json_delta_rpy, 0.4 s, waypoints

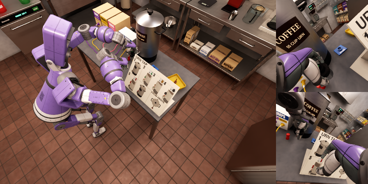R 436 -181 1075, 0 0 -100, 97 -22 0, 20, tips 15 22 124, 15 71 125, 7 44 74, -10 40 66. L 623 -38 998, 0 -1 -100, -99 14 0, 51, tips 15 -14 124, 24 -80 125, 6 -80 125, -10 -40 65. Base. Camera 123 -765 1872, 31 39 -87, 79 -61 0

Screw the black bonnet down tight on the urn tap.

{"right": {"position": {"x": 0.0, "y": -0.4, "z": 0.2}, "thumb": {"thumb_x": 0.1, "thumb_y": 0.0, "thumb_z": 0.0}, "index": {"index_x": -0.1, "index_y": -0.1, "index_z": 0.0}, "middle": {"middle_x": 0.0, "middle_y": 0.1, "middle_z": 0.2}, "ring": {"ring_x": 0.0, "ring_y": 0.0, "ring_z": -0.5}}, "left": {"position": {"x": 1.1, "y": -1.0, "z": 0.8}, "rotation": {"roll": 0.3, "pitch": -0.1, "yaw": 52.9}, "grip": 0.50, "thumb": {"thumb_x": 0.0, "thumb_y": -3.0, "thumb_z": 0.0}, "index": {"index_x": 0.0, "index_y": 3.0, "index_z": 0.0}, "middle": {"middle_x": 0.0, "middle_y": 3.0, "middle_z": 0.0}, "ring": {"ring_x": 0.0, "ring_y": 0.0, "ring_z": 0.5}}, "base": {"forward": 0.0, "left": -0.1, "turn_left": 0.0}}
